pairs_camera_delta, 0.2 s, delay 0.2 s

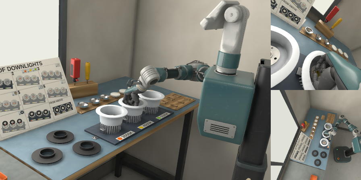R -23 92 1545, -6 95 32, -64 -28 71, 4, tips 17 32 105, 18 58 107, 7 43 73, -10 40 65, -21 39 59. Base. Camera 664, 9 -94 -33

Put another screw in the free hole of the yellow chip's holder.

position x=+7 y=-51 z=-2 rotation rx=+0.3 ry=+0.1 rz=-0.3 grip=+3 thumb thumb_x=+0 thumb_y=-1 thumb_z=+1 index index_x=-1 index_y=+3 index_z=+0 middle middle_x=-1 middle_y=+0 middle_z=-1 ring ring_x=-1 ring_y=+0 ring_z=+0 little little_x=+1 little_y=+0 little_z=+0 | base forward=+0 left=+0 turn_left=+0.0
